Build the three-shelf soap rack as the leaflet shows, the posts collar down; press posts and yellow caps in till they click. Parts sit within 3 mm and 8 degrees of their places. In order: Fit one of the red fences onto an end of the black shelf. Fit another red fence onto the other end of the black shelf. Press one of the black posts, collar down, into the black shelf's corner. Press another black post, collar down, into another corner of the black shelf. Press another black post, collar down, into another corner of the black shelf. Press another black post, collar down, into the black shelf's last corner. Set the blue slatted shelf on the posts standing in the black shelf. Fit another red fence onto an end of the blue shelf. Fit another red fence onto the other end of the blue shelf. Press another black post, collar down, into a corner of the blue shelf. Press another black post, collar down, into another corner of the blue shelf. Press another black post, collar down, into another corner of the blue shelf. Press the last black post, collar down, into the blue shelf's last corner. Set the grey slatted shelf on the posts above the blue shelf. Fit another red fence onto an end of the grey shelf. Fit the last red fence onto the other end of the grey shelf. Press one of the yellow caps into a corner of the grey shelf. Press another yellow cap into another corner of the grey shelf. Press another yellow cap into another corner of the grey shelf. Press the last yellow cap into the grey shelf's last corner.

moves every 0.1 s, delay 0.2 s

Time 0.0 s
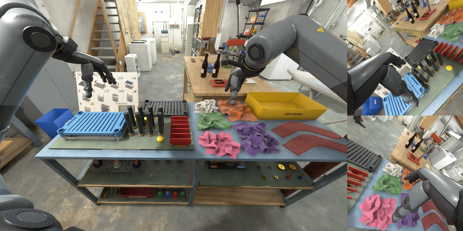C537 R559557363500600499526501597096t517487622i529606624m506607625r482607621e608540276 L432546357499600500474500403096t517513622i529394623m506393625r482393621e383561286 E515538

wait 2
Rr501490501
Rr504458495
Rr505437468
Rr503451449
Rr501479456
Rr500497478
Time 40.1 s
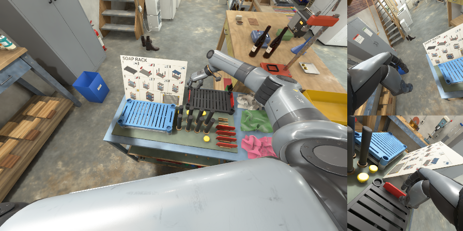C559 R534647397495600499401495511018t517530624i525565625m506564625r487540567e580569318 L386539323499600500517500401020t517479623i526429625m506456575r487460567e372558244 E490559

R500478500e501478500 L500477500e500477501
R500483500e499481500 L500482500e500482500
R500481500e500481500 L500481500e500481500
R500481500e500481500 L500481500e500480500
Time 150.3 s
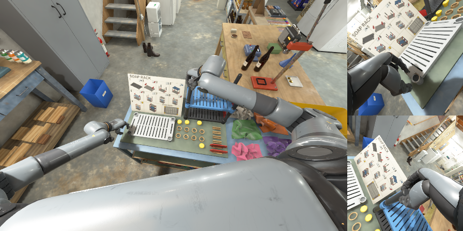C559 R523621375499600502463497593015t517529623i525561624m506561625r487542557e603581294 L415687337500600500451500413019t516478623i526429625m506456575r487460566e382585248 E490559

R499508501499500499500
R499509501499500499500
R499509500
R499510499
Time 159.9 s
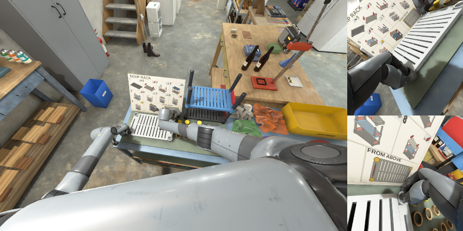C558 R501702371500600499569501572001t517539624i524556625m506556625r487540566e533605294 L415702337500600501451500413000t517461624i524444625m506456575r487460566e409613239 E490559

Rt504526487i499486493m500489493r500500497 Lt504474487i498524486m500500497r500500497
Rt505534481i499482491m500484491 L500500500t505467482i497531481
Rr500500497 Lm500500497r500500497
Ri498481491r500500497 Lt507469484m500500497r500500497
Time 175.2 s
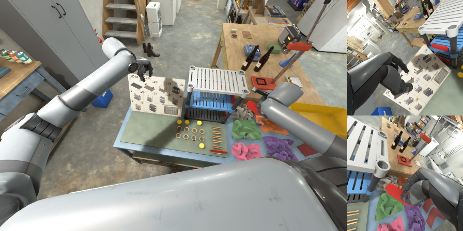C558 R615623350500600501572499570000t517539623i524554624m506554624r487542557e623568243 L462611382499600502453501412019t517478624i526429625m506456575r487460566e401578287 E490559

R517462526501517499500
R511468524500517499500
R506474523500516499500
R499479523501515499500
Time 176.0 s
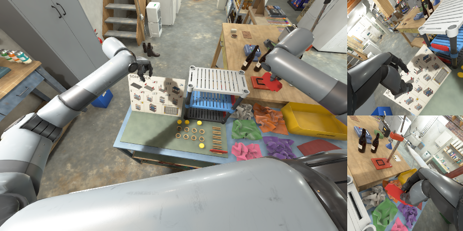C558 R620598373503600502597497523000t517539623i524554624m506554624r487542557e620562276 L462611382499600502453501412019t517478624i526429625m506456575r487460566e401578287 E490559

R468497523501518499500
R467501520501517500500e476502538 L499500500
R472503516501515500500e484481531
R481507510501512500500e490477522
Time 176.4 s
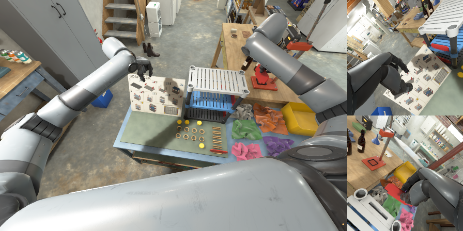C559 R608597381504600502600496499000t517539623i524554624m506554624r487542557e610566295 L462611382499600502453501412019t517478624i526429625m506456575r487460566e401578286 E490559

R486514506501507500500e493486513
R491517504e495497507
R496514502
R498510501
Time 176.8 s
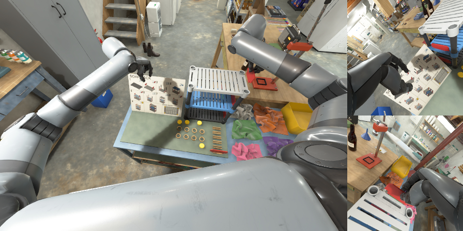C558 R602603385505600502599496486000t517539623i524554624m506554624r487542557e606560302 L462611382499600502453501412019t517478624i526429625m506456575r487460566e401578287 E490559

R499506500
R500502500
hold
hold
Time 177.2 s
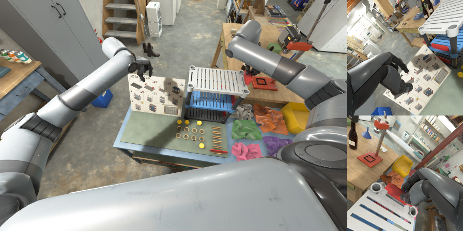C559 R601605385504600502599496487000t517539623i524554624m506554624r487542557e606561302 L462611382499600502453501412019t517478624i526429625m506456575r487460566e401578287 E490559

R499503499
R499506499499500501500
R499508500499499501500
R499509500
R499510500
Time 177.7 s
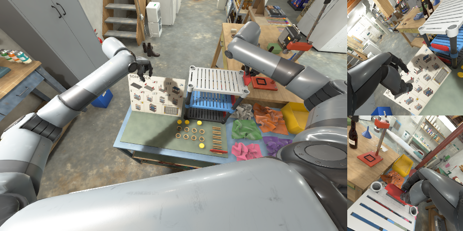C559 R601607385504600501599497487000t517539623i524554624m506554624r487542557e605562302 L462611382499600502453501412019t517478624i526429625m506456575r487460566e401578287 E490559

R500509500
R500508499t503516494i499489496r500501500
R500506499
R499504500
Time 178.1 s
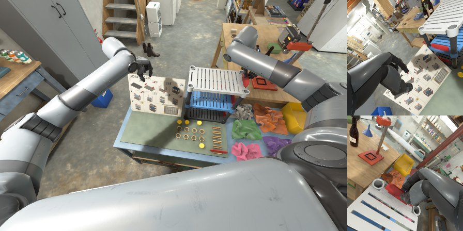C559 R601612385504600501599497487000t517539623i524554625m506554624r486542557e605564302 L462611382499600502453501412019t517478624i526429625m506456575r487460566e401578287 E490559

hold
hold
hold
R500503500t502508497i500494498m500496498
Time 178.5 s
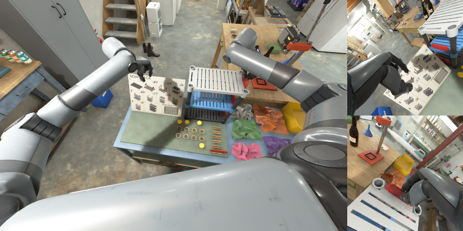C558 R601612385504600502599496487000t517538623i524554625m506553624r486543557e605564302 L462611382499600502453501412019t517478624i526429625m506456575r487460566e401578287 E490559

R500502500t501500500i500500501m500499500
Rt500499500i500501500m500501500
R500501500t500499500i500502499m500502500
R500496500t500498500i500502499m500503500
R500488500t500498500i500503500m500503500
R499477497t500491500i501510500m500509500r500498504e504487500
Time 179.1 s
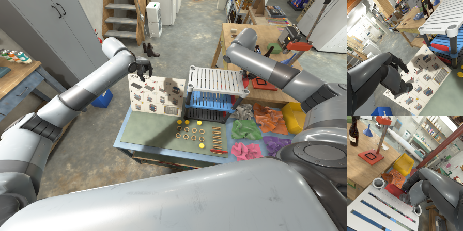C559 R601612385504600501599497488003t517536623i524556625m506555624r486543557e605563302 L462611382499600502453501412019t517478624i526429625m506456575r487460566e401578287 E490559

R498471492t500491500i501511500m500510500r500499505e507480498
R497476481500496500500r500499505e514482488
R496486469499493500500r500499505
R496497457499490500500r500499504
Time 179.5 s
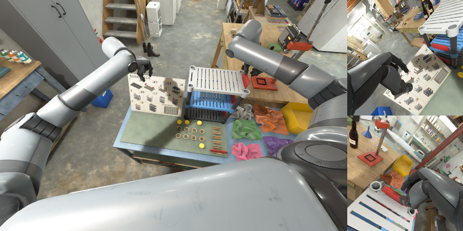C559 R600602383504600502599497488021t517528623i525566625m506565624r487542561e609557299 L462611382499600502453501412019t517478624i526429625m506456575r487460566e401578287 E490559

R496504452500489501500r500499503
R497512458499489501500m500501501
R498518467498489501500r500500501
R500526474499486500500r500500501
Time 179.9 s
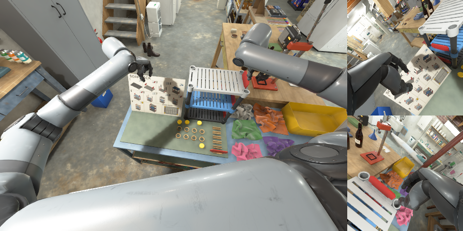C558 R598602365503600502600497504025t517526623i525568625m506567624r487540566e619548283 L462611382499600502453501412019t517478624i526429625m506456575r487460566e401578287 E490559

R501534479499484500500
R503543481499484501500
R504549483499484501500
R502551482499485501500
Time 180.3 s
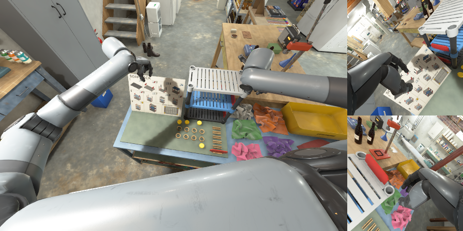C559 R599614354503600501597497525025t517526623i525568625m506568625r487540567e622540273 L462611382499600502453501412019t517478624i526429625m506456575r487460566e401578287 E490559

R499549480500486501500
R495543480500487501500
R493538481500487501500
R492534481500485501500e502508494
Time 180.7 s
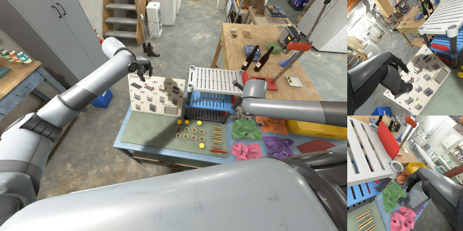C558 R599636345502600501589498546025t517526623i525568625m506568625r487540567e623544270 L462611382499600502453501412019t517478624i526429625m506456575r487460566e401578287 E490559

R490532479500483501500e502507493
R488531477500482500500e502509493 Le500500500
R486531475500482500500
R484531473500482501500
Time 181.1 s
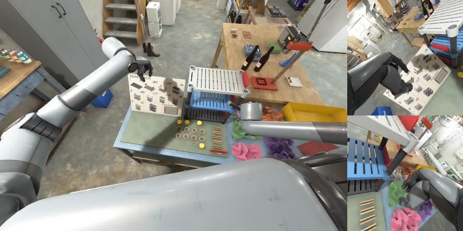C559 R595651337501600500575499566025t517526623i525568625m506568625r487540567e624548267 L462611382499600502453501412019t517478624i526429625m506456575r487460566e401578287 E490559

R483531472500482501500
R481531471500482501500
R481531470500482501500
R480531470500482501500
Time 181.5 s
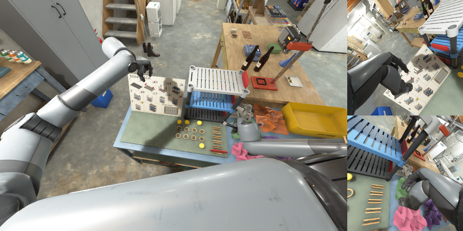C559 R587667323501600500551499586025t517526623i525568625m506568625r487540567e625556263 L462611382499600502453501412019t517478624i526429625m506456575r487460566e401578287 E490559

R480530471500482501500
R483527474500483501500
R486524478499486501500
R489522483499490501500
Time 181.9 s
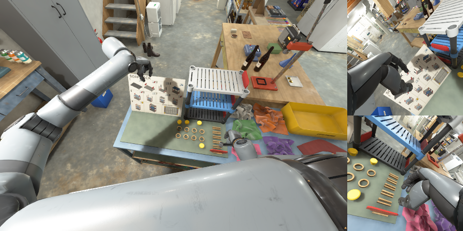C558 R579680310500600500525500597025t517526623i525568625m506568625r487540567e624565258 L462611382499600502453501412019t517478624i526429625m506456575r487460566e401578287 E490559

R492520489500493501500
R496516494e496512500
R499511497500499500500
R500506500
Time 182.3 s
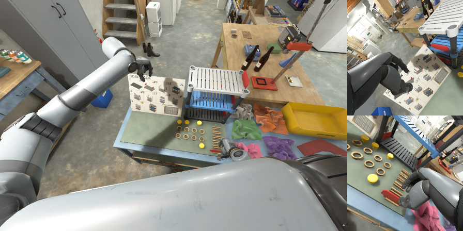C558 R575688305499600499514501599025t517526623i525568625m506568625r487540567e622572256 L462611382499600502453501412019t517478624i526429625m506456575r487460566e401578287 E490559

R500504500 L500500500
hold
hold
hold
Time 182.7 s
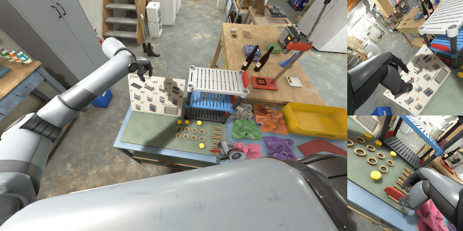C559 R575691305500600499514501599025t517526623i525568625m506568625r487540567e621574256 L462611382499600502453501412019t517478624i526429625m506456575r487460566e401578287 E490559

R501504501t500504501i500495500m500494500
R502509502500501499500
R502511502t500504500i500495500m500494499
R501512500t500505500i499495500m500494500
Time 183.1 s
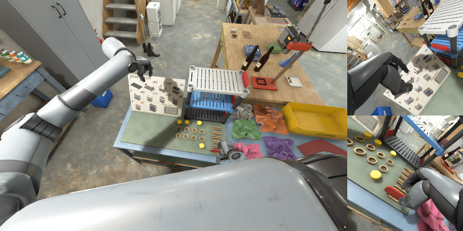C558 R575693305500600499515501599019t517529624i525564625m506563625r487540567e621575255 L462611382499600502453501412019t517478624i526429625m506456575r487460566e401578287 E490559

R501511500t500505500i500495500m500494500
R500508500t500505500i499494500m500495500
R500504500t500505500i499494500m500494500
R500502499t500505500i499494500m500495500
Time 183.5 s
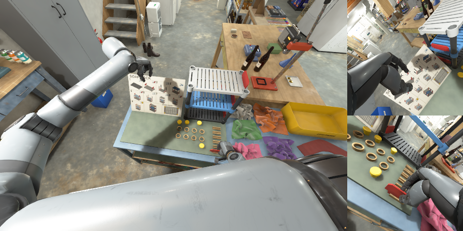C558 R576698305500600499515501599005t517535624i524557625m506556625r487540567e619579255 L462611382499600502453501412019t517478624i526429625m506456575r487460566e401578287 E490559

Rt500505500i500495500
Rt500507497i500497498m500497497r500500499
Rt501514494i500494497m500494496r500500497
Rt502520491i499491495m500491494
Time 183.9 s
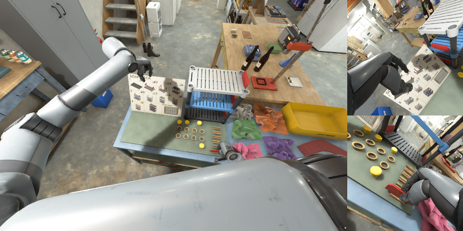C558 R576698305500600500515500599001t517536624i524553625m506553625r487540566e619579255 L462611382499600502453501412019t517478624i526429625m506456575r487460566e401578287 E490559

Rt503519493r500500497
R500500500r500500497e499504489
Rm500491496r500500497e497508475
R500499500r500500497e494510468
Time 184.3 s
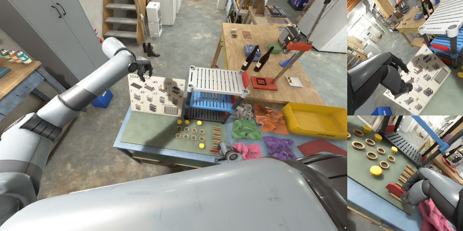C559 R576698305500600499515501599000t517538623i524554624m506553624r487540562e619580253 L462611382499600502453501412019t517478624i526429625m506456575r487460566e401578287 E490559

Re492511466
R501500500r500501497e489512466
R501500500500500499500e486513466
R501500500e483514466
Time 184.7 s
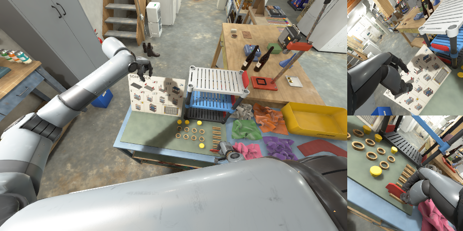C558 R576698305500600499515501599000t517538623i524554624m506553624r487541558e615585239 L462611382499600502453501412019t517478624i526429625m506456575r487460566e401578287 E490559

R501500500r500501499e480514467
Re477514468
R501500500e475514470
R501500500e473514472
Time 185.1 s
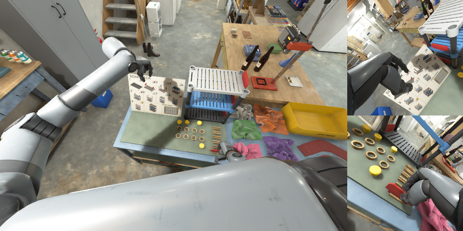C559 R576698305500600499514501599000t517538623i524554624m506553624r487542557e607591224 L462611382499600502453501412019t517478624i526429625m506456575r487460566e401578287 E490559

R501499500e472513475
Re470513478
R500500500e469513481
R501500500500501499500e469512484
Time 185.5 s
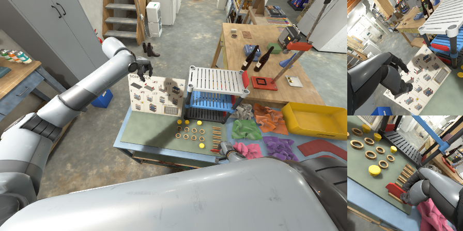C559 R576698305500600499514501599000t517538623i524554624m506553624r487542557e595596214 L462611382499600502453501412019t517478624i526429625m506456575r487460566e401578287 E490559

Re469511487
Re469510489
R500500499e469509491
Re469509493
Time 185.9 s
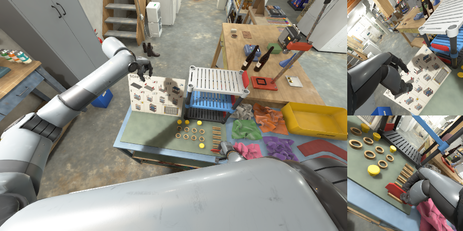C558 R576698305500600499515501599000t517538623i524554624m506553625r487542557e582601208 L462611382499600502453501412019t517478624i526429625m506456575r487460566e401578287 E490559

Re468509495
R501500500e468508497
R501500499499500499500e468507499
R500498500e474505500
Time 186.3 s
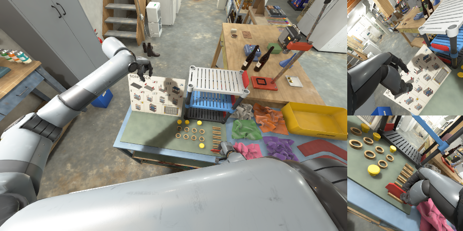C559 R576698305500600499515501599000t517538623i524554624m506553625r487542557e568605205 L462611382499600502453501412019t517478624i526429625m506456575r487460566e401578287 E490559

R500492500
R500484501500500500500e507494494
R500474502e515491491
R501466506500498500500e520489493
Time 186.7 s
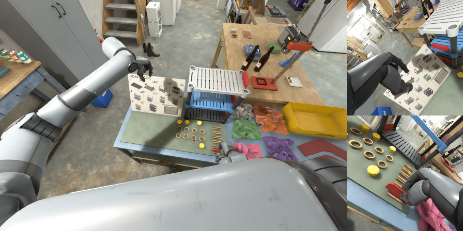C559 R576694305500600499515501599000t517538623i524554624m506553624r487542557e564605204 L462611382499600502453501412019t517478624i526429625m506456575r487460566e401578287 E490559

R501463514500492501500e535489499
R501461520500487501500e548487507
R501457525500485501500e555485514
R501453527500484501500e556481520
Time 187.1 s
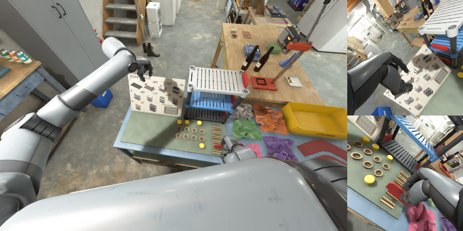C558 R576679311500600499504501600000t517538623i524554624m506553624r487542557e578600203 L462611382499600502453501412019t517478624i526429625m506456575r487460566e401578287 E490559

R501453526500485501500e553479524
R500452527500485501500
R500453526500484501500
R501453526501484501500
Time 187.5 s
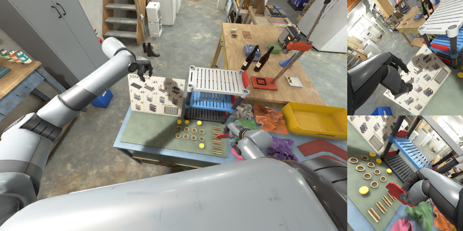C558 R576658322499600499481500598000t517539623i524554624m506553624r487542557e601591214 L462611382499600502453501412019t517478624i526429625m506456575r487460566e401578287 E490559

R501453527501485501500
R501453527500485501500
R501453526500484501500
R500453526500484501500
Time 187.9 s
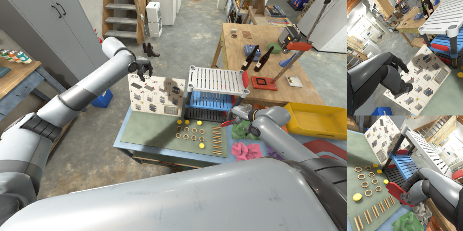C559 R577634336498600500455499589000t517539623i524554624m506553624r487542557e617577228 L462611382499600502453501412019t517478624i526429625m506456575r487460566e401578287 E490559

R500453527500484501500e512482535
R498455527499484501500e509485536
R495459527499483501500e506486541
R492463528500482501500e503488542
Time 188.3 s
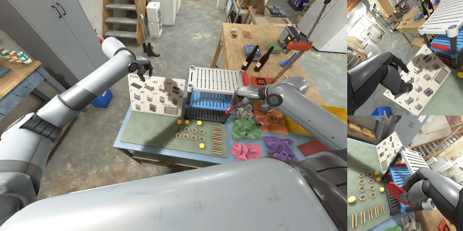C558 R577616346498600500437499578000t517539623i524554624m506553624r487542557e623567244 L462611382499600502453501412019t517478624i526429625m506456575r487460566e401578287 E490559

R490469527500483502500e501487540
R486474526500484502500
R480476529500486501500
R474479532501488501500
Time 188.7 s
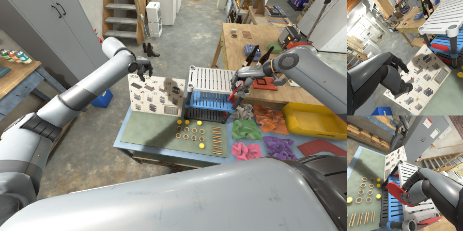C559 R572602358496600499419497558000t517539623i524554624m506553624r487542557e624561262 L462611382499600502453501412019t517478624i526429625m506456575r487460566e401578287 E490559

R468483534501488501500
R463489534501488501500
R459494534501489501500
R457499533501489501500
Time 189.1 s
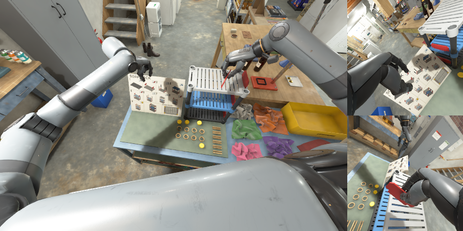C558 R559595372495600498409496542000t517539623i524554624m506553624r487542557e617562284 L462611382499600502453501412019t517478624i526429625m506456575r487460566e401578287 E490559

R455503532501488500500
R454506530501489500500
R457507527501490501500
R463508523502490501500
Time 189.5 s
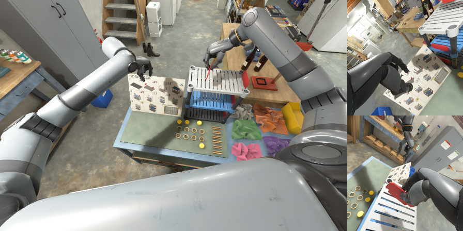C559 R538596388495600497403496523000t517539623i524554624m506553624r487542557e601567305 L462611382499600502453501412019t517478624i526429625m506456575r487460566e401578287 E490559

R472514518502493500500
R482518512501496500500
R491515506
R498510502
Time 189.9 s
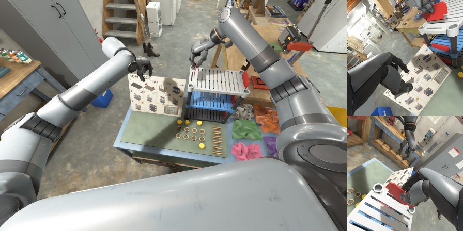C559 R527603395495600497401495513000t517539623i524554624m506553624r487542557e587569315 L462611382499600502453501412019t517478624i526429625m506456575r487460566e401578287 E490559

R501506500
R500503499
R499501500
hold
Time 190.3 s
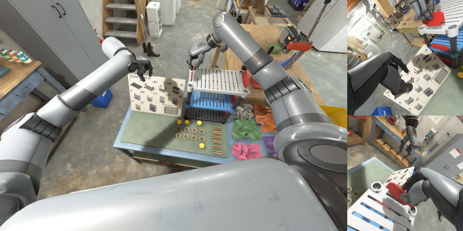C558 R526605395495600498401495514000t517539623i524554624m506553624r487542557e586570315 L462611382499600502453501412019t517478624i526429625m506456575r487460566e401578287 E490559

hold
hold
R500501499501498500500
R500502499501497500500
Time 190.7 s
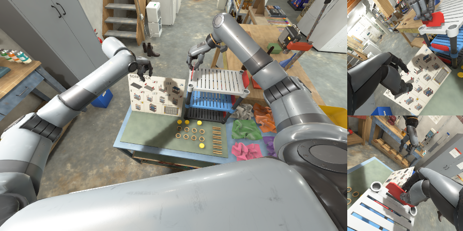C559 R526605395495600498401495514000t517539623i524554624m506553624r487542557e586570315 L462611382499600502453501412019t517478624i526429625m506456575r487460566e401578287 E490559

R500502499501497500500
R499502500502496500500
R499504500502497500500
R499505499501497500500
